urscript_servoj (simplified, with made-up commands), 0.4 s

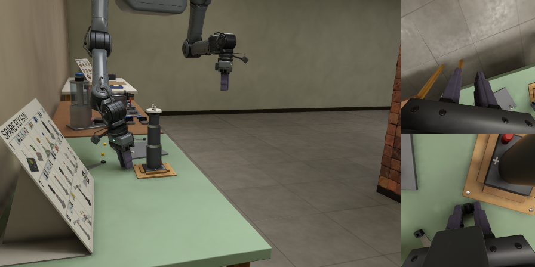R joints 18 7 6 37 -31 -57 -88, 432 -260 19, -6 22 -97, 96 27 0, 24. L joints -29 3 -2 129 9 -101 -139, 264 257 274, 0 0 -100, 74 -67 0, 27. Torso joints 675. Base. Camera 1653 -607 438, -86 46 -23, 47 88 3
right: servoj([0.3162, 0.1200, 0.1095, 0.6409, -0.5493, -0.9961, -1.5294])
right: rq_move(191)
left: servoj([-0.5014, 0.0531, -0.0296, 2.2595, 0.1648, -1.7641, -2.4211])
left: rq_move(183)
set_torso([0.675])
set_base([0.000, 0.000, 0.0000])

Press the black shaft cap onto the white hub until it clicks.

right: servoj([0.3259, 0.1213, 0.1039, 0.6166, -0.5379, -0.9809, -1.5403])
right: rq_move(255)
set_base([0.000, 0.000, -0.0002])
